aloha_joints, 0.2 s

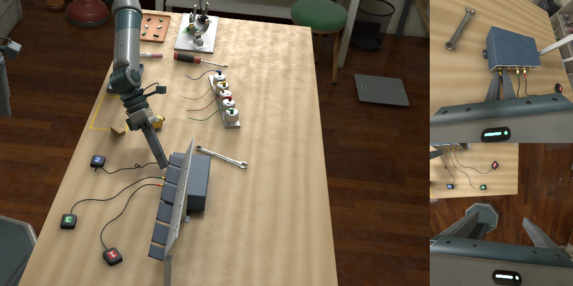R joints 122 55 -94 124 -62 98 -110, 446 -273 390, 0 0 -100, 0 -100 0, 128. L joints 78 43 -109 108 -150 40 -64, 680 144 34, 58 -35 -74, 17 -84 52, 8. Torso joints 731. Camera 1087 -1056 1136, -17 76 -63, 96 27 8
[1.361, 0.757, -1.906, 1.890, -2.618, 0.695, -1.114, 0.06, 2.132, 0.968, -1.645, 2.166, -1.090, 1.711, -1.921, 1.00, 0.731]

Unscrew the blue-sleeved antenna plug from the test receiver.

[1.454, 0.652, -1.991, 1.879, -2.500, 0.877, -1.176, 0.17, 2.126, 0.971, -1.648, 2.171, -1.097, 1.706, -1.921, 1.00, 0.735]
